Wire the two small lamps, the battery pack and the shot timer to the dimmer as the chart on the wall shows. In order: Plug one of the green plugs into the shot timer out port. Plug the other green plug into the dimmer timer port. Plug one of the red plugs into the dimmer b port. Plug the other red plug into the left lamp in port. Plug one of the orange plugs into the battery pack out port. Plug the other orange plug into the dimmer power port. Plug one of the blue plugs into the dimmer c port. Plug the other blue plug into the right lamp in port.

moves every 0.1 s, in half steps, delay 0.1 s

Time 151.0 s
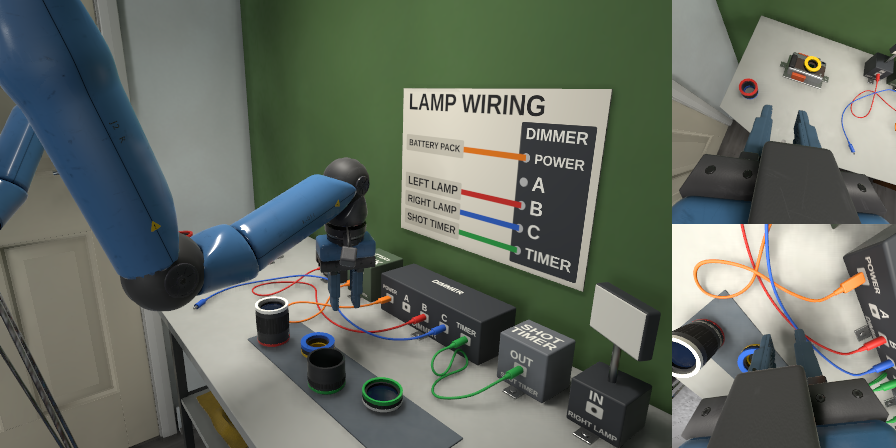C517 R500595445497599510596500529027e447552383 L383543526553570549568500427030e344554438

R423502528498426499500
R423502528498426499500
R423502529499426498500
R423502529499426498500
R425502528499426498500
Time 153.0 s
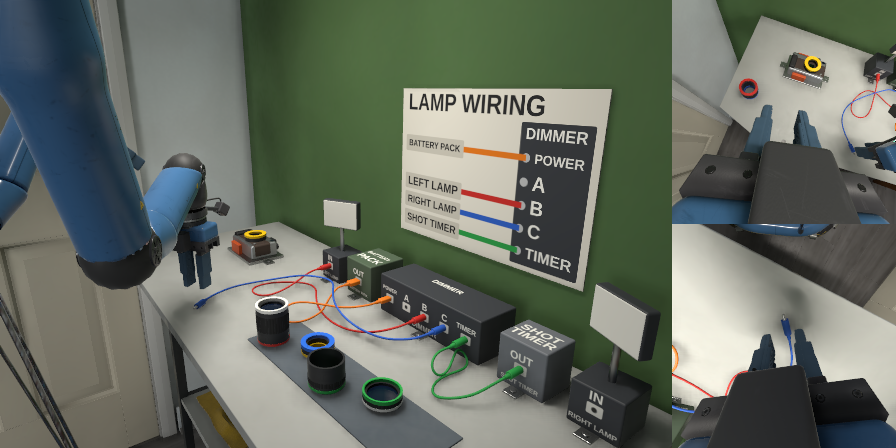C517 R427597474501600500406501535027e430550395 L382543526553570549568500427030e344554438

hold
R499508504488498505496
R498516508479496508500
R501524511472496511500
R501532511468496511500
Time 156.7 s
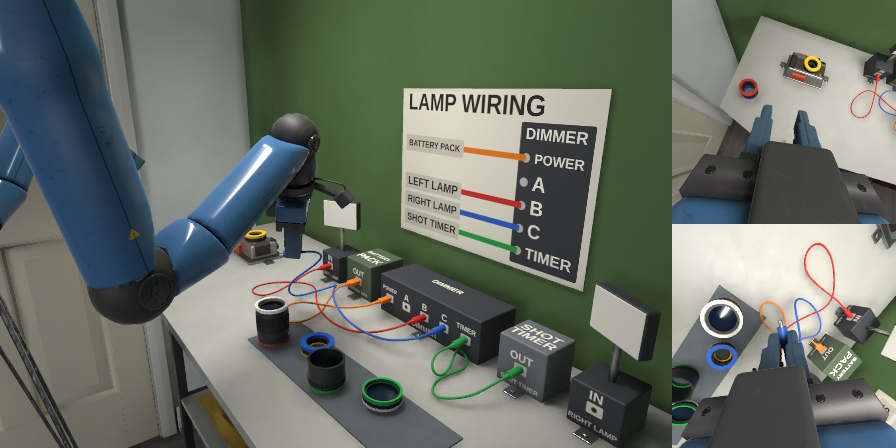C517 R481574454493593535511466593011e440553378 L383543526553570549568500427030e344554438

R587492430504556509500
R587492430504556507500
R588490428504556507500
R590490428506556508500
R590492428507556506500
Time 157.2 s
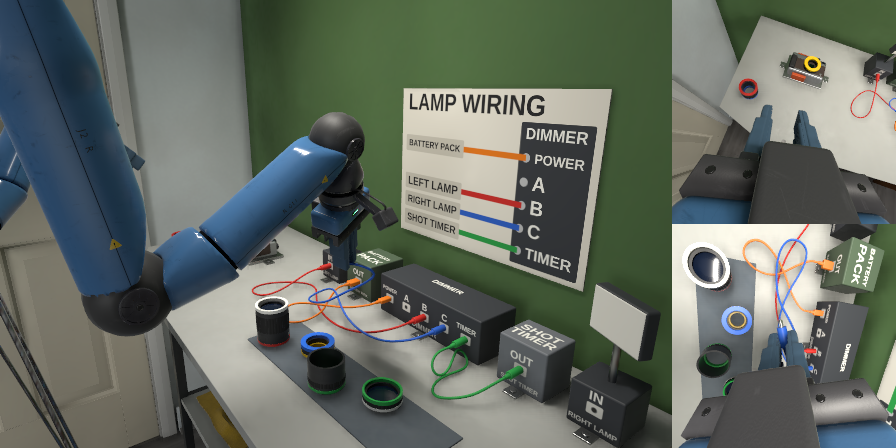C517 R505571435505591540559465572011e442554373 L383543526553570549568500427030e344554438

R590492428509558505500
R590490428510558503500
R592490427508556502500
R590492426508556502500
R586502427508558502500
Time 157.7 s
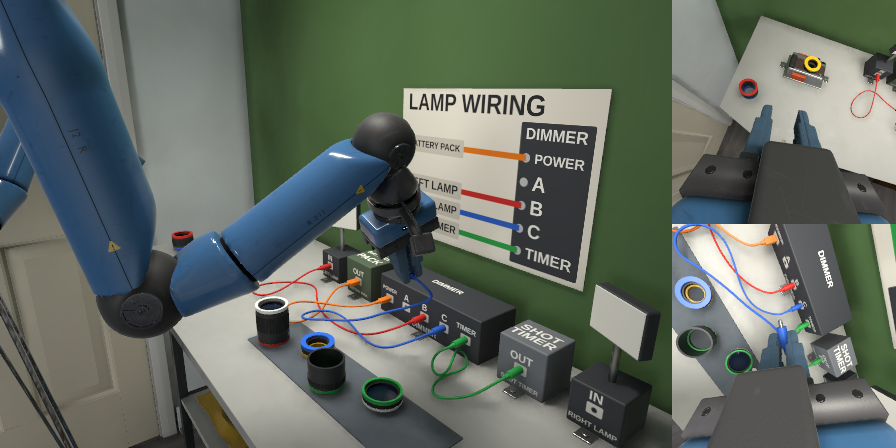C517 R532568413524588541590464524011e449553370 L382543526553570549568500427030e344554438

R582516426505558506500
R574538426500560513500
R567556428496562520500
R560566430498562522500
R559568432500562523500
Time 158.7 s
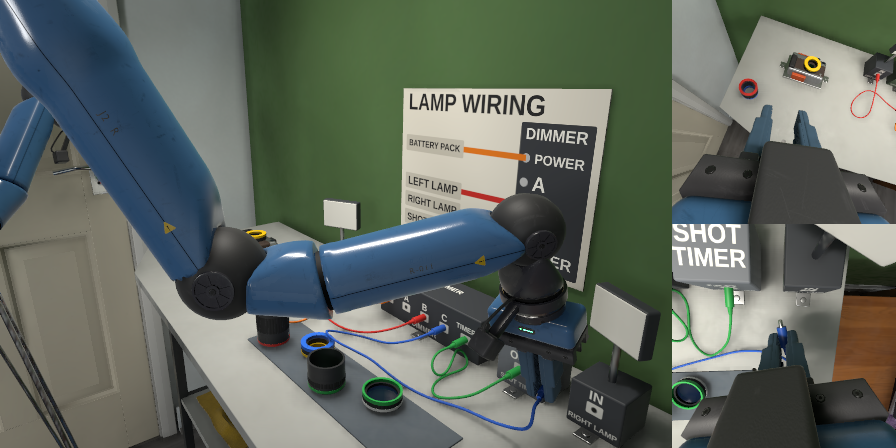C517 R567595375523596515566496425011e475543366 L383543526553570549568500427030e344554438

R538528499503516505500
R525516507501508502500
R516508509
hold
R501500502
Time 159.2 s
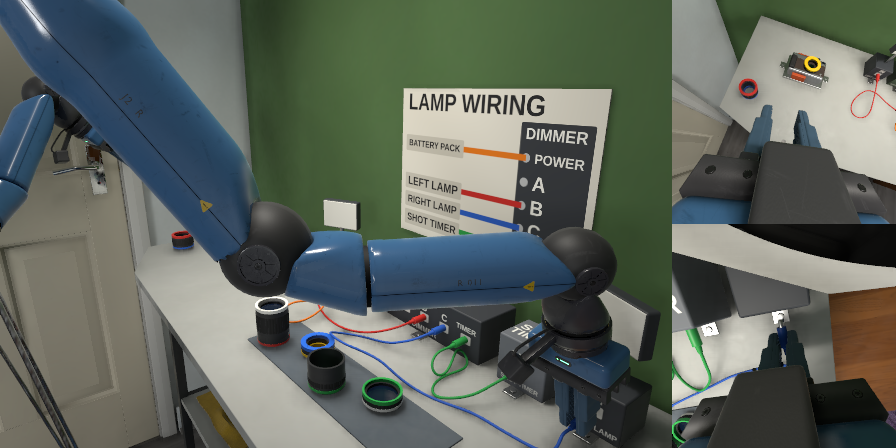C517 R574601375521597514556500417011e482539366 L383543526553570549568500427030e344554438

hold
hold
R501500502
R505498506
R507498506
R508498507501500498500
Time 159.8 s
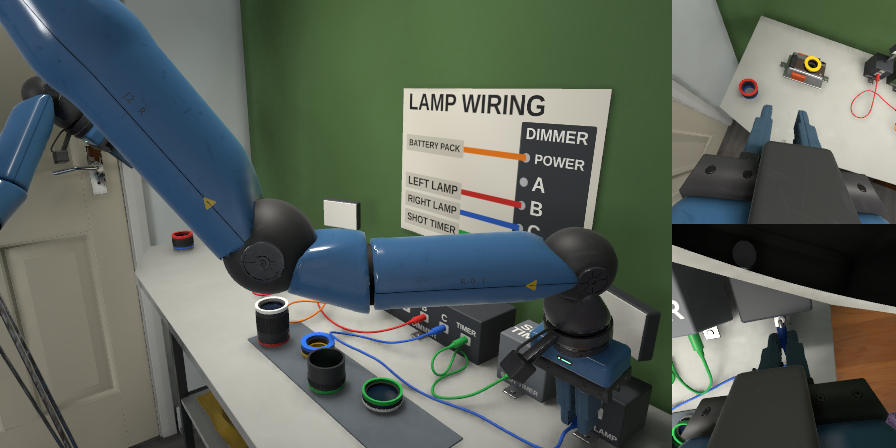C517 R575601375521597515556500417011e483538366 L383543526553570549568500427030e344554438

R509500505
R509500505
R508500507
R510500507
R514500508
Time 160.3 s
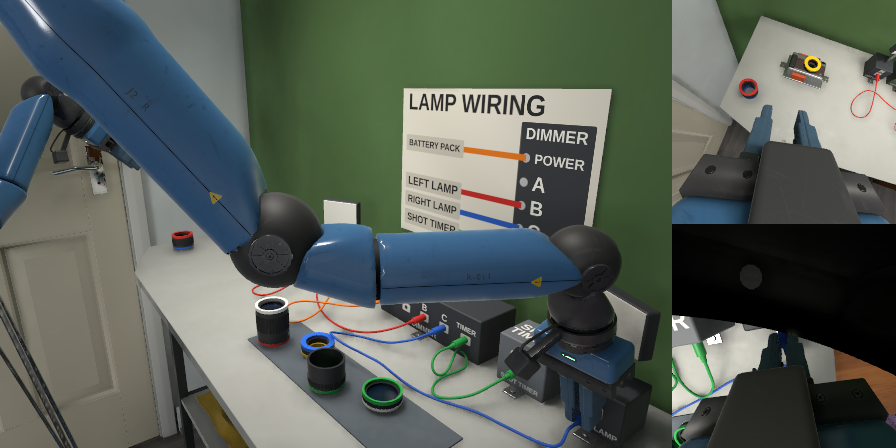C517 R577601377521597514556500417011e485537367 L382543526553570549568500427030e344554438

R516500511
R518500511
R519500512
R518500511
hold
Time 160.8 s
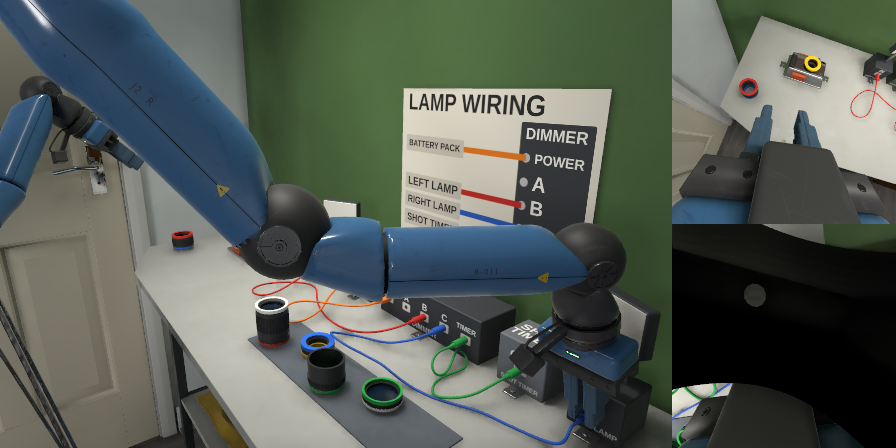C517 R578601377520597514556500417011e487535367 L382543526553570549568500427030e344554438

R512500508
R509500505
R505500504
R501500502
R500500500
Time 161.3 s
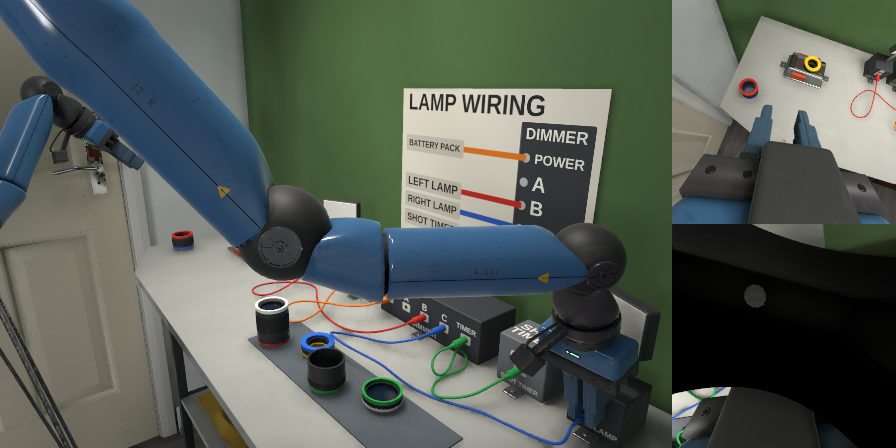C517 R578601377520597514556500417011e487535367 L382543526553570549568500427030e344554438

R496500499
R496500499
hold
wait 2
R496500499499498502512
hold
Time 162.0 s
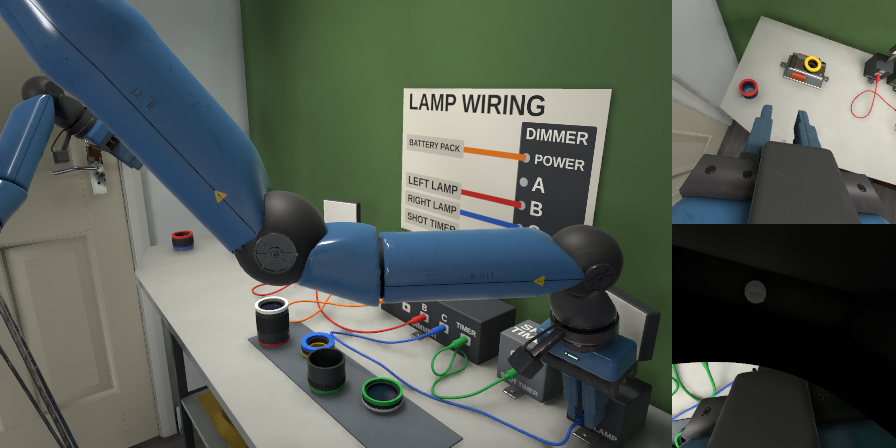C517 R578601377522596515556500417011e486536367 L383543526553570549568500427030e344554438

hold
hold
R499498498
hold
R498496499
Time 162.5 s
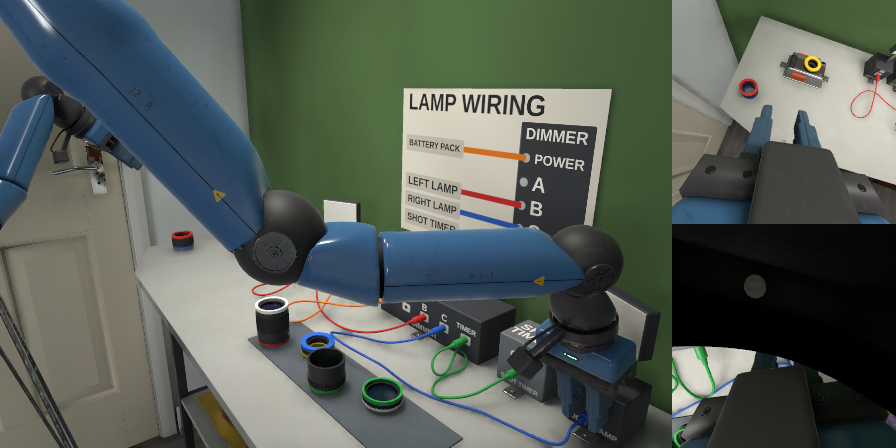C517 R577601377521597515557500418023e485536367 L382543526553570549568500427030e344554438

R496490499
R493482496
R488472492
R477464487501500498517
R461460482504500495500
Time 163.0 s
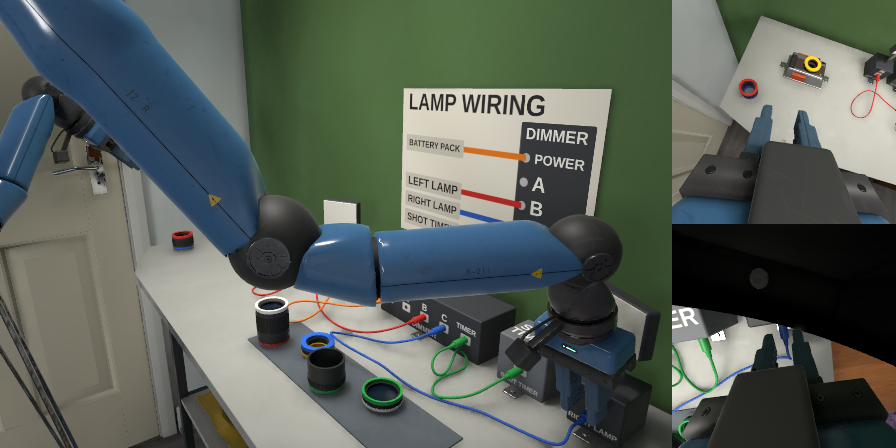C517 R576598376521597515557500418023e483538366 L383543526553570549568500427030e344554438

R442462477506500493500
R427462470507500492500
R422462469507500492500
R425464472507500492500
R438472476506500493500
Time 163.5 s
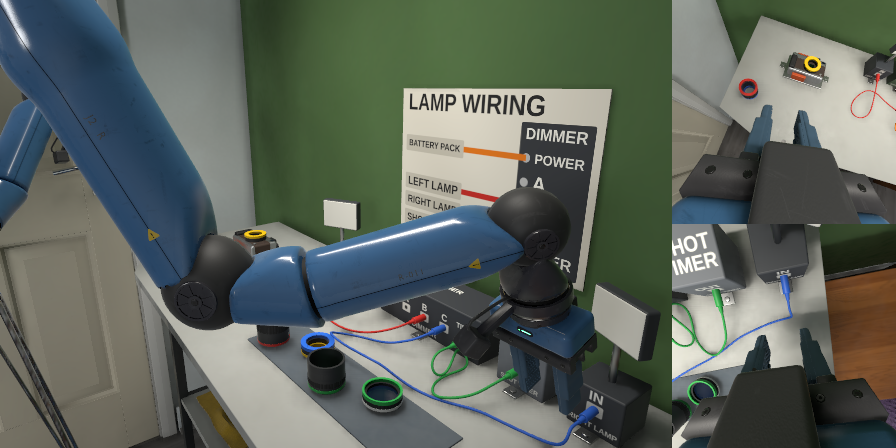C517 R560587370528594519556500417040e465548363 L383543526553570549568500427030e344554438

R457482483504500495500
R476492491
hold
R500500500502500501500
hold
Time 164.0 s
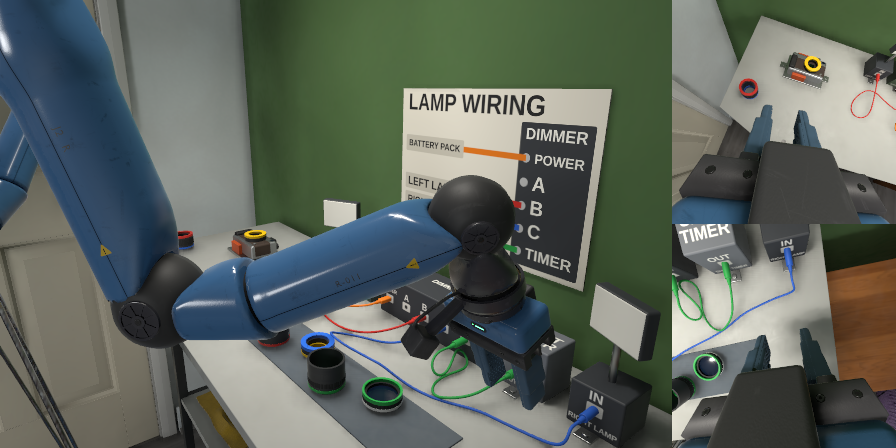C517 R549582366532592521556500417040e455551363 L382543526553570549568500427030e344554438

hold
hold
hold
hold
hold
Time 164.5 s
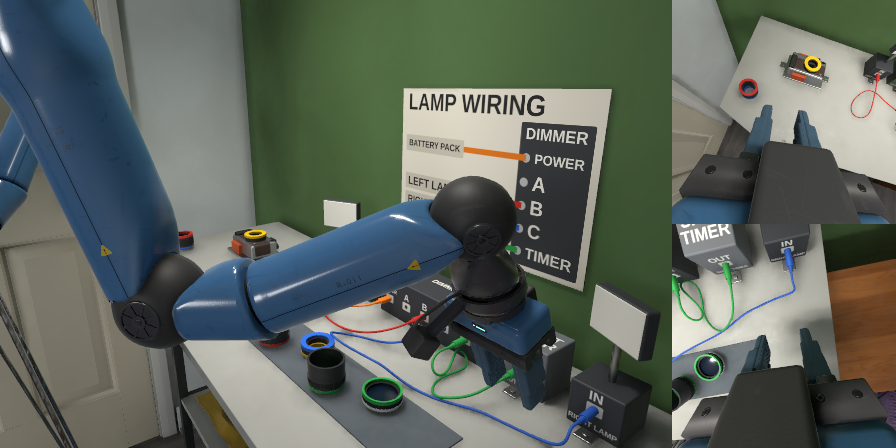C517 R550582366532592522556500417040e455551362 L383543526553570549568500427030e344554438

hold
hold
hold
hold
hold
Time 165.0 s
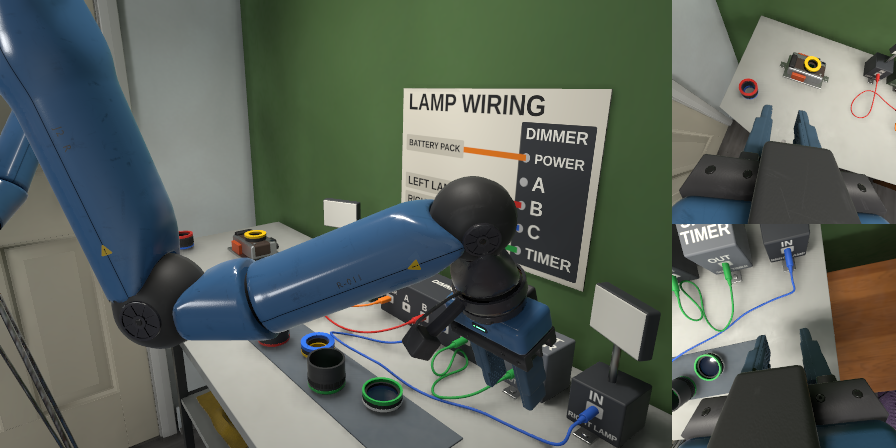C517 R550582366532592522556500417040e455551362 L383543526553570549568500427030e344554438

done
